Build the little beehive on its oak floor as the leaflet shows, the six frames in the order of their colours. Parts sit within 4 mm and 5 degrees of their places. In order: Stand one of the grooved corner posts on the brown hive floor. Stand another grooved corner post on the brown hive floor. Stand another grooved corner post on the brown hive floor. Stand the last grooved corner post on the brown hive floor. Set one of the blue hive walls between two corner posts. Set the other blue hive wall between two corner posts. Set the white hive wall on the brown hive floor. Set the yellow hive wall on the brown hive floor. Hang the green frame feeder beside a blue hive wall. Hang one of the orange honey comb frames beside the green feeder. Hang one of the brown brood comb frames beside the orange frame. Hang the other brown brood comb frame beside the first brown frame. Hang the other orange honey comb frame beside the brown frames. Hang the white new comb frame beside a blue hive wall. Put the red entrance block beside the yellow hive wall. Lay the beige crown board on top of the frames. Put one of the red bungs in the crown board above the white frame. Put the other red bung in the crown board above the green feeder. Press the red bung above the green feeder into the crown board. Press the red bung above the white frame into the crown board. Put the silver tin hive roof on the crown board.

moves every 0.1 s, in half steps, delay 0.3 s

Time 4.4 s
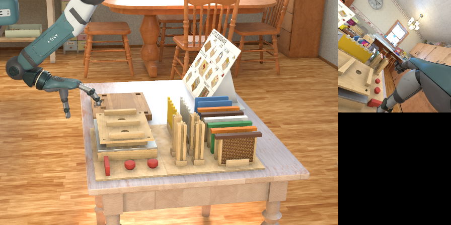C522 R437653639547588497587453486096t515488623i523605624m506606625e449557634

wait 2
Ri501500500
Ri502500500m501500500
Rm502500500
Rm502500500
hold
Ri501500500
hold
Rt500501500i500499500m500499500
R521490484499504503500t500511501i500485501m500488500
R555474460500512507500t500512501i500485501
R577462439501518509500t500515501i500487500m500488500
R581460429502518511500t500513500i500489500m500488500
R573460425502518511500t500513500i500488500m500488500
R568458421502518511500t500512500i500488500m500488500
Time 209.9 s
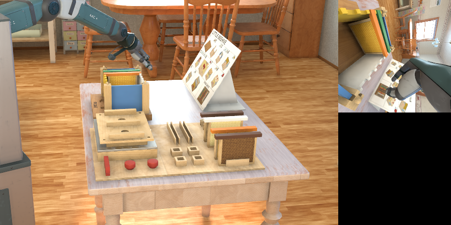C522 R487651755565576503495500600011t515528624i515565626m506544574e407576660

B498500501
B491500505
B482500512
B472500518
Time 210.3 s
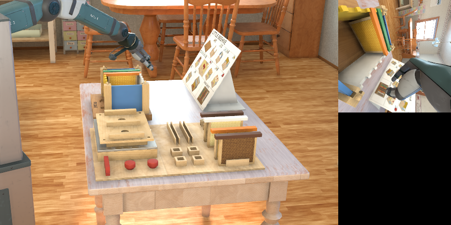C522 R488651755565576503495500600011t515528624i515565626m506543574e407576660

B463499523
R498500501 B454499528
B447499532
B441498536
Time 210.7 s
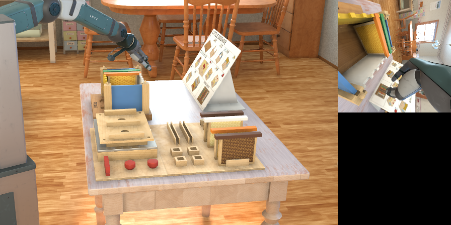C522 R486651752565576505491500600011t515528624i515565626m506543574e408576656

B436498541
B433497543
B431497544
R498500501 B429497545
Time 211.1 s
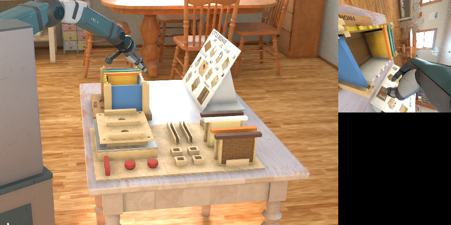C522 R480651746564576512481500598011t515528624i515565626m506543574e414576642

B429497544
B431497544
B435497541
B439498537
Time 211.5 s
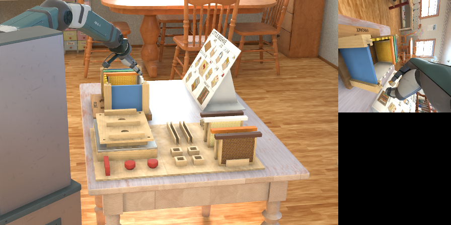C522 R476651736562576520468500595011t515528624i515565626m506543574e423576625

B446498534
B452498530
B460499526
R500500500 B469499518
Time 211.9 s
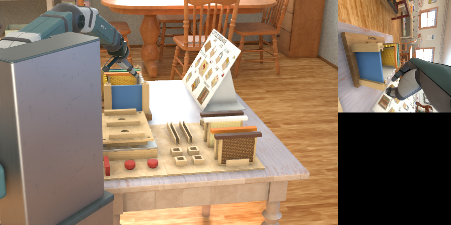C522 R473651726559576528457500590011t515528624i515565626m506543574e433576609

B478499514
R500500500 B488500508
B495500499
B495500486
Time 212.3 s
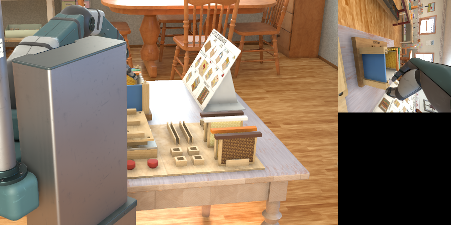C522 R472651720557576532451500587011t515528624i515565626m506543574e441576600

B488500469
R506500498 B480500452
B475501438
R502500499 B474501430
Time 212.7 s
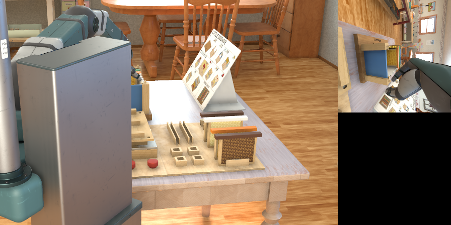C522 R478651718558576531453501588011t515528624i515565626m506543574e445576598

R500498500 B474501430
B476501437
B480501447
R498500501 B487501462
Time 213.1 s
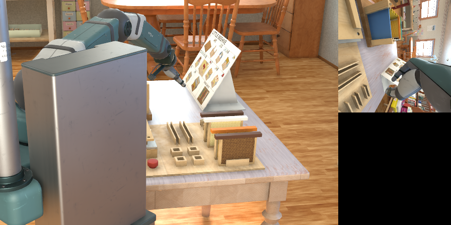C522 R523651702562576520469500595011t515528624i515565626m506543574e467576591

B494500482
R495500503
R494500502
R499500498
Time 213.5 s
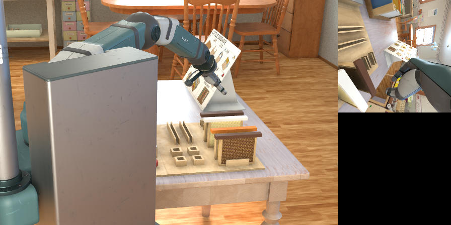C522 R555651685564576512482500598011t515528624i515565626m506543574e486576581

hold
hold
hold
R500540500t500496500i500504500
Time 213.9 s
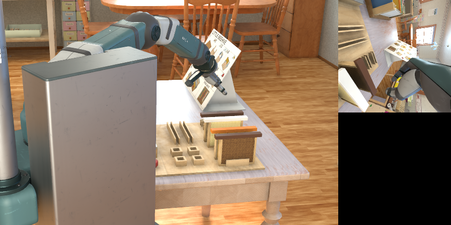C522 R554651685564576512482500598011t515528624i515565626m506543574e487576581

R500576500
R500590500
R500574500
R499556498
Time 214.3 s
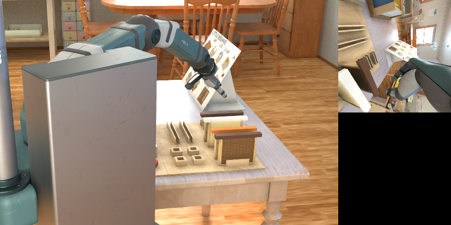C522 R554656685564576512482500598014t515527624i515567626m506543574e487578581

R500542500
R500524500
R500508500
hold
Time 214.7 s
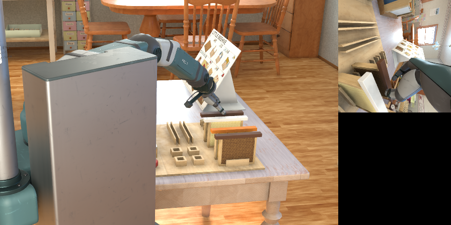C522 R554671685564576512482500598017t515524624i515569626m506544574e488590582

R498500501
hold
Rt500506500i500493500
hold
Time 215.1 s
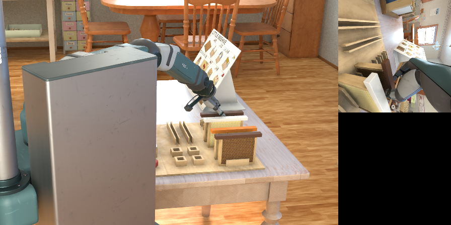C522 R554673685564576512482500598017t515524624i515569626m506544574e488594582

Rt500506500i500493500
Rt500505500i500493500
Rt500499500
Rt501504499i501494498m500500499
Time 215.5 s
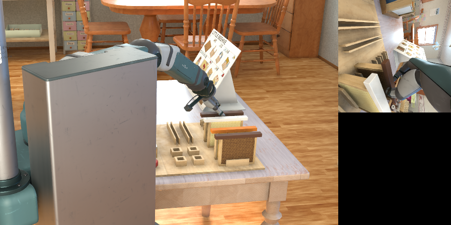C522 R554673686564576512482500598010t515529624i515563626m506544574e488594582

Rt501509497i502491496m500500497
Rt501514496i502489496
Rm500500497
Ri502488496m500500497
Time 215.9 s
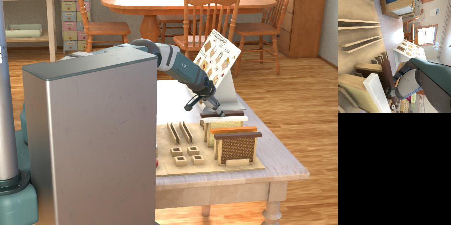C522 R554673686564576512482500598008t515529625i515560626m506544574e488594582

R499496498m500500497
R499478498m500500497
R500456500
R500434500m500500497
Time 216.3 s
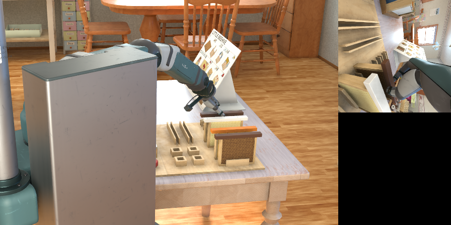C522 R554673685564576512482500598007t515530624i516560626m506544570e488594582

R500420500
R500408500
R500400500t501512497m500500497
R500394500
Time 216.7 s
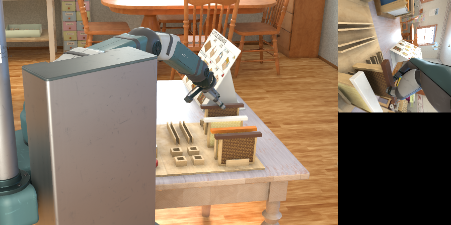C522 R554663685564576512482500598007t515530624i516560626m506544567e488586582

R499398498
R498408497i501489496m500501498
R498424497
R499454498
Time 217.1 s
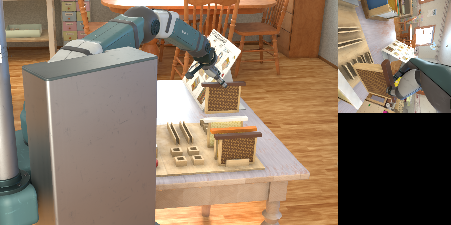C522 R554642686564576512481500598007t515530624i516560626m506544564e486572580

hold
R500498500
hold
hold
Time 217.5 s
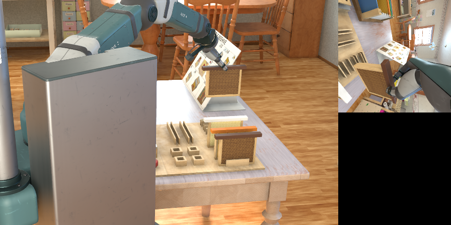C522 R553629685564576512481500598007t515530624i516560625m506545562e485563577

B504500509
B511500526
R495500503 B519501545
B525501560
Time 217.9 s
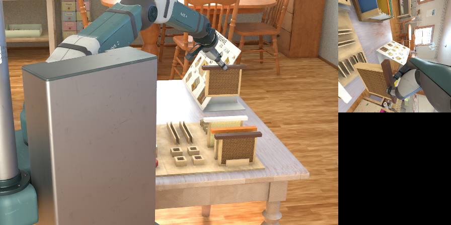C522 R553629685564576512481500598007t515530624i516560625m506545562e485563577

R496500500 B528502567
R499498498500500500500 B529502568
B526502562
B521501550
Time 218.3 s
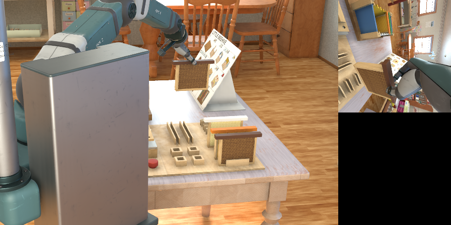C522 R521629703562576520468500595007t515530624i516560625m506545562e471563585

B515501535
R506498498 B507500516
R506500498 B506500501
B511500492
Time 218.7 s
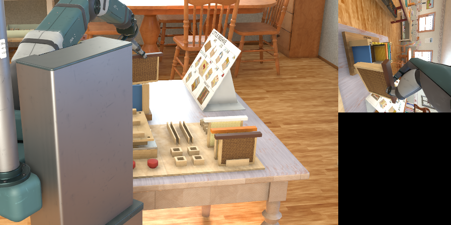C522 R478629718558576531453500588007t515530624i516560625m506545562e447563595

B522500489
B532500486
B541500483
B549499479
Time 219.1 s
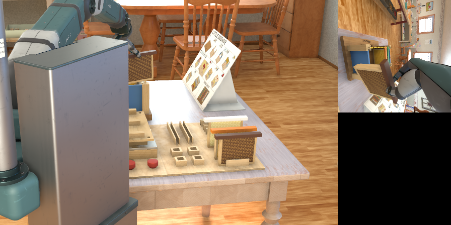C522 R475629720557576531453500588007t515530624i516560625m506545562e442563597

B555499476
R500500500 B561499474
B565499473
B569498470
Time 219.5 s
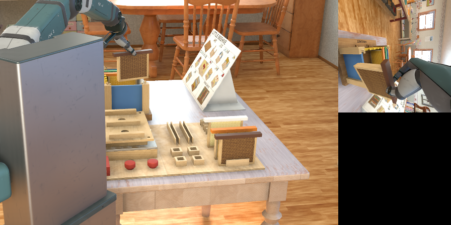C522 R470629728559576528458500591007t515530624i516560625m506545562e432563605

B571498469
B571498471
R500498500500500500500 B570498472
R502498499 B568498471
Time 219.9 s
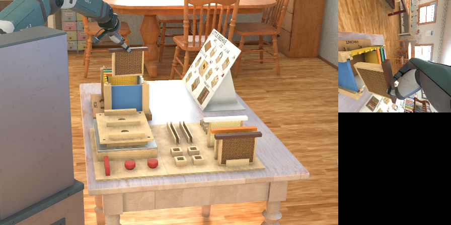C522 R465629740561576522465500594007t515530624i516560625m506545562e417563620

B564498473
B559499476
B553499479
B545499481
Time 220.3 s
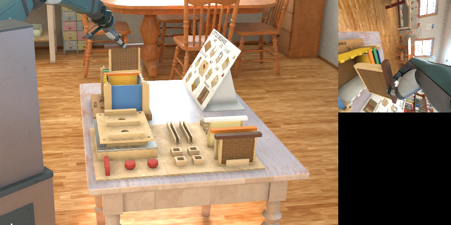C522 R460629753563576517474500596007t515530624i516560625m506545562e402563638

B537499483
R500498500 B529500488
B519500493
B509500496
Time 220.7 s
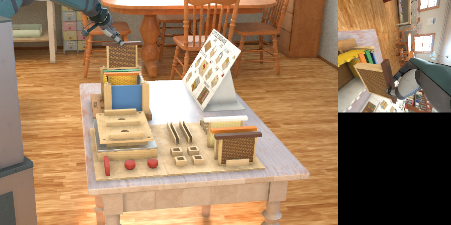C522 R457629763564576513480500598007t515530624i516560625m506545562e392563653

R502498496
hold
hold
hold
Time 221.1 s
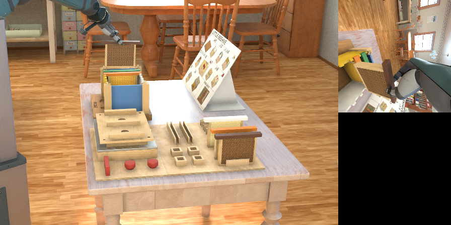C522 R456629767564576512481500598007t515530624i516560625m506545562e388563659

R504512502
R508526502498500501500t502513497i502489497
R507532503
R501530502
